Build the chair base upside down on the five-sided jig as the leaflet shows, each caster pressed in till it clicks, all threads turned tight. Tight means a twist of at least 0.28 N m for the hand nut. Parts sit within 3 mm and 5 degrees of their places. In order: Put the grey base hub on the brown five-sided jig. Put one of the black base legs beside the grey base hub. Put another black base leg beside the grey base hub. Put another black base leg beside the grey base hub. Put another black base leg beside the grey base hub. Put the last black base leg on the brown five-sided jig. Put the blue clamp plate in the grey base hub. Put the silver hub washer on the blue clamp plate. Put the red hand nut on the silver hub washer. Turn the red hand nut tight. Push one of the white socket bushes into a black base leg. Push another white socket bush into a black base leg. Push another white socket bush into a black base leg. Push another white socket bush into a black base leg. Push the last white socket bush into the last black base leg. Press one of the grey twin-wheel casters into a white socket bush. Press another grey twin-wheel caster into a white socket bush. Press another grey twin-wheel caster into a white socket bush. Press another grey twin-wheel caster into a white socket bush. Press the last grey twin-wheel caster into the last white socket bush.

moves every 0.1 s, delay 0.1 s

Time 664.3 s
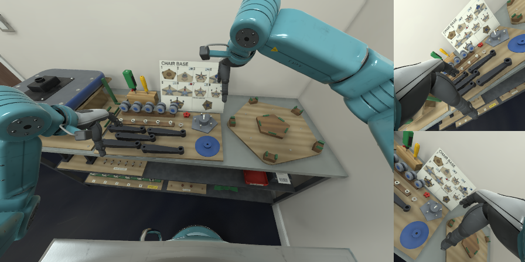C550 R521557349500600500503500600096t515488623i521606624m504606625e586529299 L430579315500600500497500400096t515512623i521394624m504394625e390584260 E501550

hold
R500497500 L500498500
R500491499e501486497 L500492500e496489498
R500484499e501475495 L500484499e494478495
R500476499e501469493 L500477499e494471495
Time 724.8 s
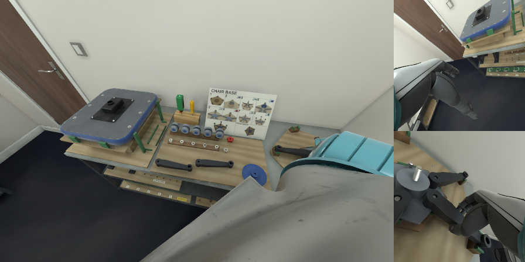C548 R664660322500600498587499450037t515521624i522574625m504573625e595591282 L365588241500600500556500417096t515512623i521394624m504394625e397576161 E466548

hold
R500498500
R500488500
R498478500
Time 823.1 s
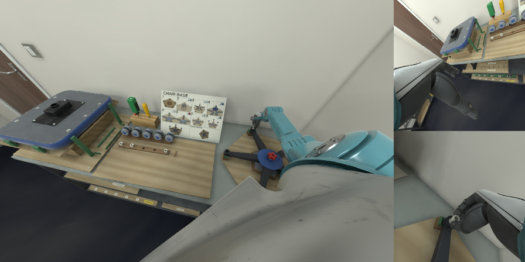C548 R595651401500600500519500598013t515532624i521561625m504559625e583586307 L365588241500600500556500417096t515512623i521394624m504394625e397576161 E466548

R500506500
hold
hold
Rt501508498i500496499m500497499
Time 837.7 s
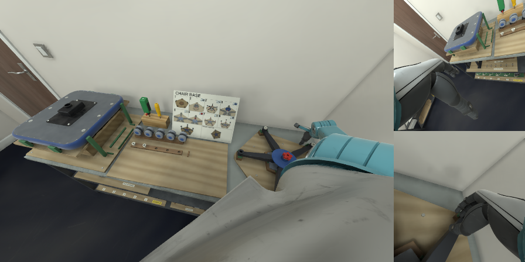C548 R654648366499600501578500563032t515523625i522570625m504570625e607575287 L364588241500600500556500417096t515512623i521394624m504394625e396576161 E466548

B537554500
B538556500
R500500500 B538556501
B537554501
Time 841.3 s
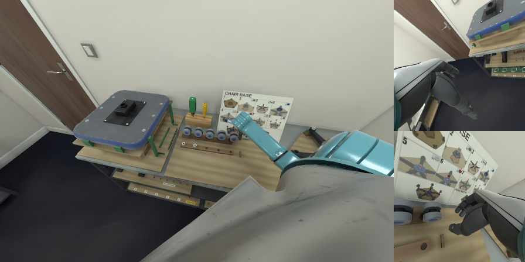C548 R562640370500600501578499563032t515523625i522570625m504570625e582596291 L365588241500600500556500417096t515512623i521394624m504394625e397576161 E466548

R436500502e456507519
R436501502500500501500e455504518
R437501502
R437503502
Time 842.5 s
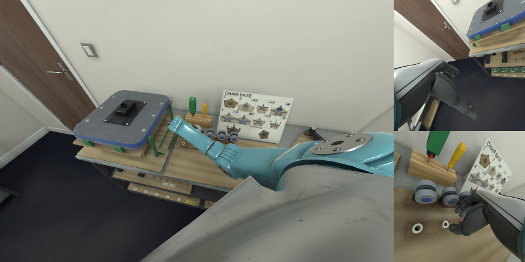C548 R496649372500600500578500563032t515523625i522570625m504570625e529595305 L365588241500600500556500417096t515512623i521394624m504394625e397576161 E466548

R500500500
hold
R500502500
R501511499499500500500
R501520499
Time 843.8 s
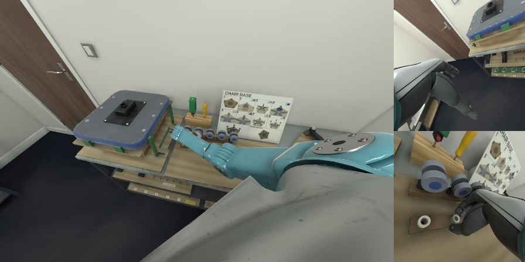C548 R496663371500600499578501563032t515523625i522570625m504570625e525594305 L365588241500600500556500417096t515512623i521394624m504394625e397576161 E466548

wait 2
Rt500506499i499497500m500496500
hold
Rt500506500i500497501m500496501
Ri500497500m500496500
Rt500503500i500496500m500495500
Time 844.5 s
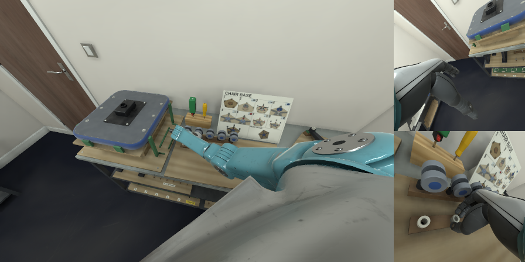C548 R496663371500600499578501563022t515529624i521567625m504566626e525594305 L365588241500600500556500417096t515512623i521394624m504394625e397576161 E466548

Rt500504500i500495500m500494500
Rt500505500i500496500m500495500
Rt500502500m500495500
Rt500503499m500499499
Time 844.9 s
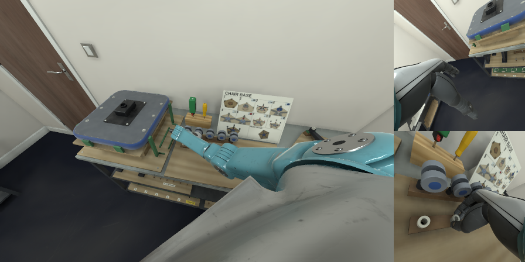C548 R496663371500600499578501563015t515531625i521563626m504560626e525594305 L365588241500600500556500417096t515512623i521394624m504394625e397576161 E466548

Rt501510497i500494498m500498498
Rt502516495i500491497m500497498
Ri499491497m500496498
R500496500t501515495i499490497m501495498
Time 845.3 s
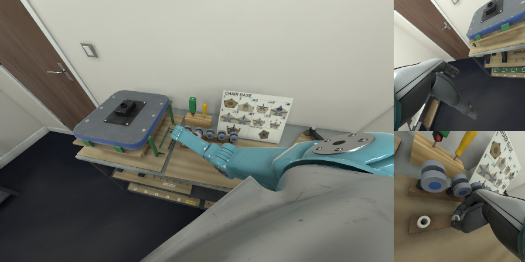C548 R496663371500600499578501563013t515533624i522562625m504560625e525594305 L365588241500600500556500417096t515512623i521394624m504394625e397576161 E466548

R500487501m501494498
R506478500
R515471498500498500500e526509498
R530470496500496500500
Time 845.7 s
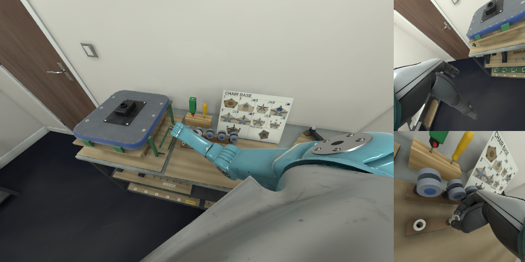C548 R498657371500600500578501563012t515533624i521562625m504560625e528595304 L365588241500600500556500417096t515512623i521394624m504394625e397576161 E466548

R547473495500494500500
R559478493499492500500
R564482493499491500500
R565486492500491500500
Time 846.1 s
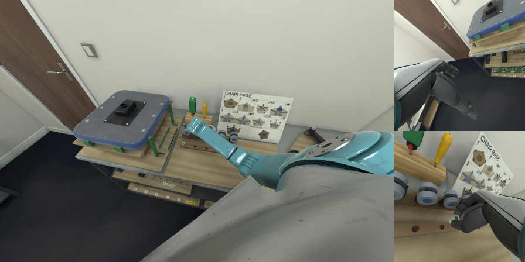C548 R518646369499600499571501570012t515533624i521562625m504560625e549601300 L365588241500600500556500417096t515512623i521394624m504394625e397576161 E466548

R565489493500492499500e566492484
R565492493500492499500e564485483
R565494493500491500500
R565495492499491500500
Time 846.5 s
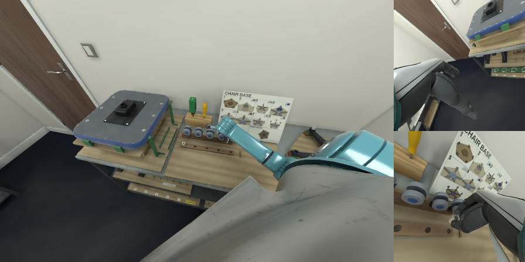C548 R543642366500600499563500578012t515533624i521562625m504560625e577598293 L365588241500600500556500417096t515512623i521394624m504394625e397576161 E466548

R565495492499491500500
R565496492500491500500
R566498492500492499500
R566499492500492499500
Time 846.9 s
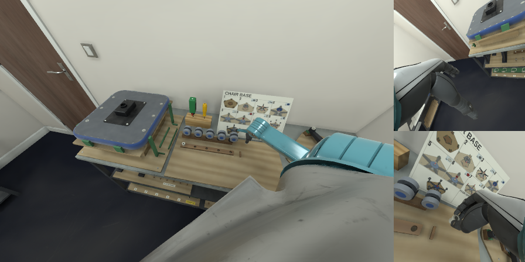C548 R574640362500600499550501587012t515533624i521562625m504560625e600586281 L365588241500600500556500417096t515512623i521394624m504394625e397576161 E466548

R566500492500491500500
R566501491500491500500e524469476
R566502491500492499500e521468482
R566503492500492499500e514476486
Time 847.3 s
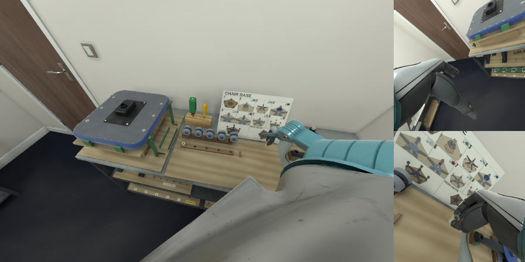C548 R602640358500600498539502592012t515533624i521562625m504560625e613573270 L365588241500600500556500417096t515512623i521394624m504394625e397576161 E466548

R566504492500491500500e505491488
R565506492500491500500e499503492
R563509492500492500500e498505501
R553511493500493499500e499502509
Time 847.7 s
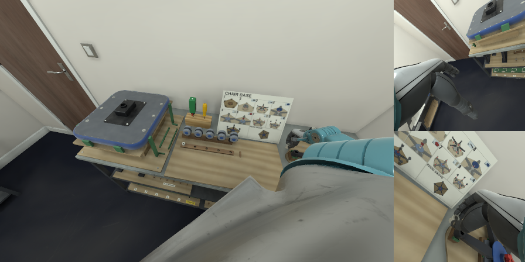C548 R630642355500600498527502596012t515533624i521562625m504560625e616567265 L365588241500600500556500417096t515512623i521394624m504394625e397576161 E466548

R539511495501494499500
R523509497
R509505499
hold
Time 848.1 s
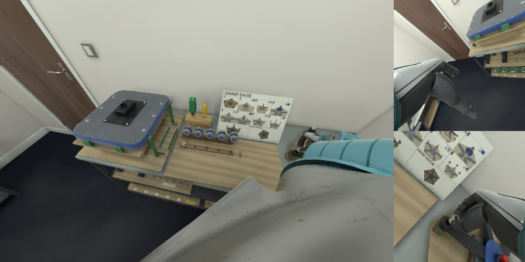C548 R644646353500600499520501598012t515533624i521562625m504560625e615569269 L365588241500600500556500417096t515512623i521394624m504394625e397576161 E466548

R500500500
hold
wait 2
R498503500500499501500
R498505500
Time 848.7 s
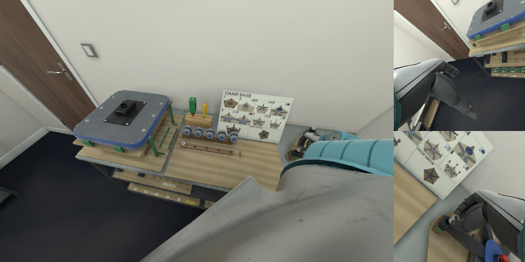C548 R644646353500600499520501598012t515533624i521562625m504560625e615569269 L365588241500600500556500417096t515512623i521394624m504394625e397576161 E466548

R498506499
R499507499
R500509500
R500511500
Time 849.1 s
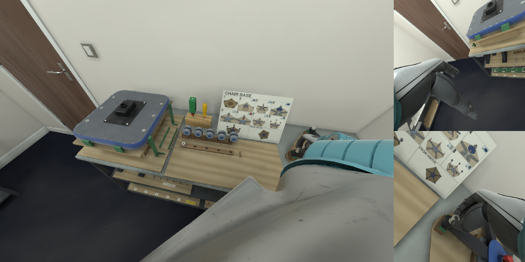C548 R643649353500600499520501598012t515533624i521562625m504560625e614570270 L365588241500600500556500417096t515512623i521394624m504394625e397576161 E466548

R500512500
R500511499
R500506500
hold
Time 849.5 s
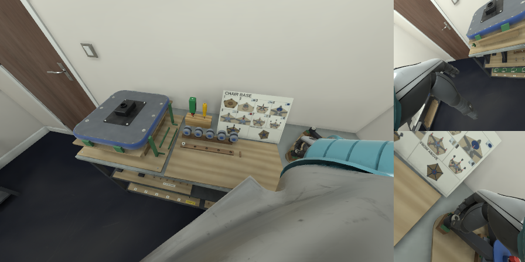C548 R644653353500600499519501598012t515533624i521562625m504560625e612573272 L365588241500600500556500417096t515512623i521394624m504394625e397576161 E466548

hold
Rt501511497i500492498m500496499
Rt500504499i500497499m500499499
Rt500499500i500501500m500501500
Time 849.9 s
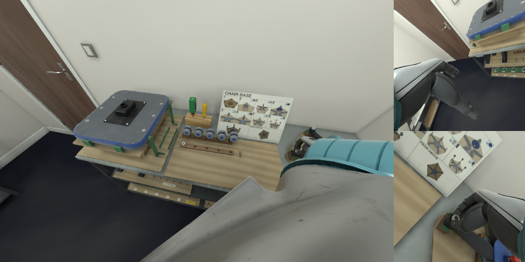C548 R644653353500600499520501598013t515533624i522562625m504560625e612574272 L365588241500600500556500417096t515512623i521394624m504394625e397576161 E466548

Rt500499500m500501500
Rt500498500i500502500m500502500
Rt500498500i500502500m500503500
Rt500494500i500506500m500508500
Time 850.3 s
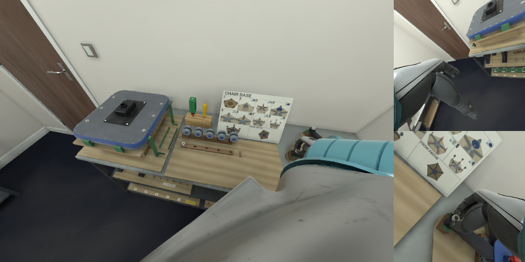C548 R644653353500600499520501598017t515531624i522564626m504562625e612574272 L365588241500600500556500417096t515512623i521394624m504394625e397576161 E466548

Rt500494500m500508500
R500500500t500495500
Rt500497500
hold
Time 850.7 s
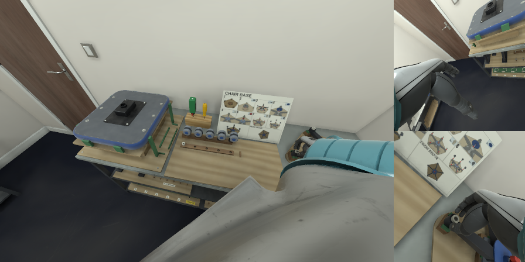C548 R643653353500600499519501598030t515525624i522570626m504570625e612574272 L365588241500600500556500417096t515512623i521394624m504394625e397576161 E466548

hold
R500498500
R497489500
R491478501501499500500
R475473503501497500500
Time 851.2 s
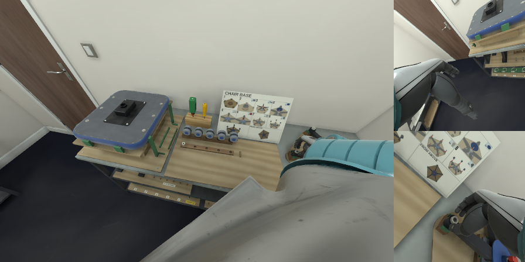C548 R643650353500600499519501598031t515524624i522570626m504570625e613572271 L365588241500600500556500417096t515512623i521394624m504394625e397576161 E466548

R458475505500495501500e506490484
R446480507500493501500e499502486
R440485508500493500500e495509491
R437490508500492500500
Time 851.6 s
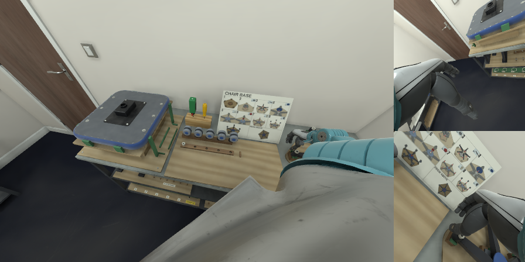C548 R624641356499600500512500599031t515524624i522570626m504570625e615569264 L365588241500600500556500417096t515512623i521394624m504394625e397576161 E466548

R435493508500492500500
R435495508500492501500
R435496508500492501500
R436498508499492501500
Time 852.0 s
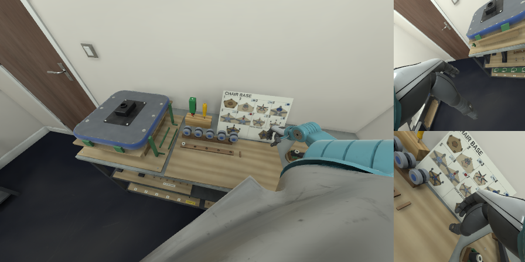C548 R600638359500600500502500600031t515524624i522570626m504570625e612574265 L365588241500600500556500417096t515512623i521394624m504394625e397576161 E466548

R436499508500492500500
R436500508500492500500
R435501508500492501500
R436502508500492501500
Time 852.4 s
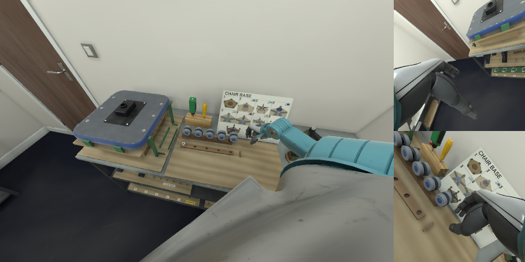C548 R573638362500600500490500600031t515524624i522570626m504570625e607581273 L365588241500600500556500417096t515512623i521394624m504394625e397576161 E466548

R436503507500492500500
R436503507500492500500
R436503508500492501500
R436504508500492501500
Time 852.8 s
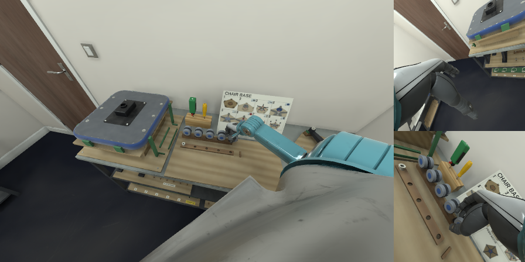C548 R542639366500600500477500597031t515524624i522570626m504570625e596589284 L365588241500600500556500417096t515512623i521394624m504394625e397576161 E466548

R436506508500492500500
R436506507500492500500
R436506507500492501500
R436508507500492501500
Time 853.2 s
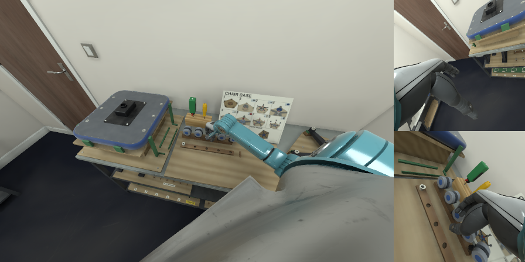C548 R515641369500600499466501594031t515524624i522570626m504570625e578596295 L365588241500600500556500417096t515512623i521394624m504394625e397576161 E466548

R436509508500492501500
R438510508500492500500
R442511507501493500500
R455513505501494501500
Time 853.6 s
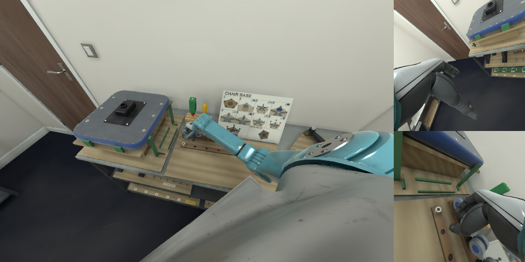C548 R488645373500600499456501590031t515524624i522570626m504570625e557598303 L365588241500600500556500417096t515512623i521394624m504394625e397576161 E466548

R470512503500496501500
R486508501
hold
hold
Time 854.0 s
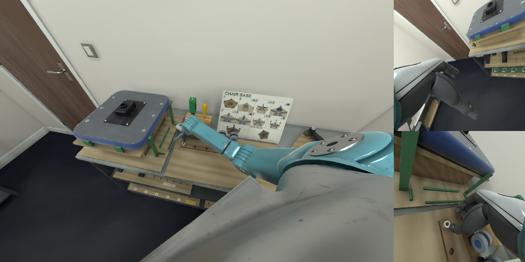C548 R477649374500600499451501587031t515524624i522570626m504570625e545597306 L365588241500600500556500417096t515512623i521394624m504394625e397576161 E466548

R501500500
hold
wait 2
R501500500
hold
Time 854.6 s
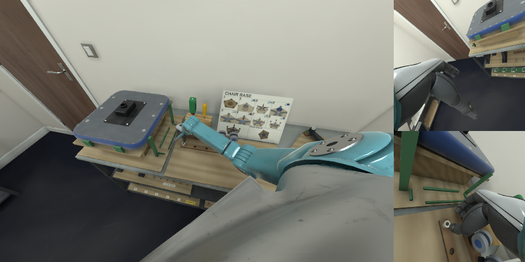C548 R477649374500600499451501587031t515524624i522570626m504570625e545597306 L365588241500600500556500417096t515512623i521394624m504394625e397576161 E466548

hold
hold
R501511502501500500500
R502521504
R501526503501500499500
